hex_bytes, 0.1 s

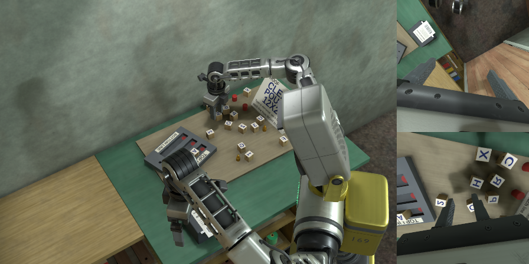R 17 1367 1349, 0 100 0, 59 0 81, 37. L -70 1005 635, 0 100 0, -23 0 -97, 110. Base. Camera 1453, -3 74 67, 100 4 0

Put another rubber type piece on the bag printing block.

8568DF8348048009FDAA3800800800800800800000800800800
